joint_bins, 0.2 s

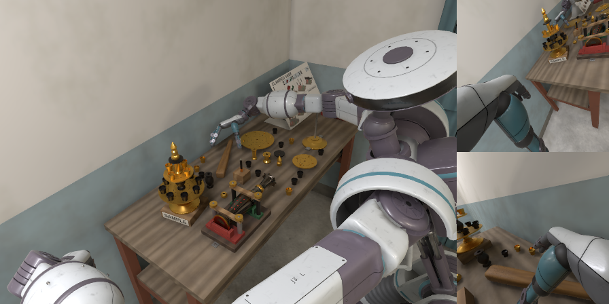R joints 85 56 -69 55 138 -58 -31, 824 -455 82, -15 66 -74, 96 29 6, 119, tips 21 -14 152, 30 129 154, 6 129 155. L joints -42 111 54 84 129 -51 -53, 744 499 203, 0 0 -100, -64 76 0, 83, tips 21 13 152, 22 -126 154, 8 -54 93. Torso joints 461. Base. Camera 113 775 983, 41 -72 -56, -89 -45 -7

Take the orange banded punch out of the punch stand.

129 130 127 132 125 131 130 255 128 129 129 128 124 129 128 125 128 130 125 128 132 128 129 129 162 128 121 129 127 134 129 128 128 128 128 128 128 128
